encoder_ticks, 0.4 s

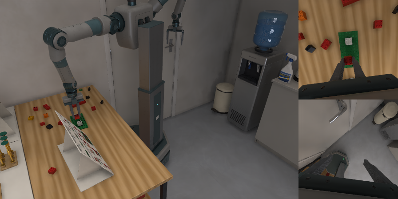R joints 36 145 -119 141 66 -18 73, -43 -537 326, 0 0 -100, -95 -31 0, 128. L joints 8 97 -88 114 -150 20 35, 129 601 80, 1 0 -100, -45 -89 -1, 30. Torso joints 932. Base. Camera -1020 1406 1030, 46 -71 -53, -84 -55 0
2454,3694,695,3657,2798,1845,2879,128,2143,3148,1047,3345,343,2276,2445,30,932,0,0,2048

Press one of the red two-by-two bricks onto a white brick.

2454,3694,695,3657,2798,1845,2879,128,2148,3133,996,3322,243,2250,2498,0,932,0,0,2048
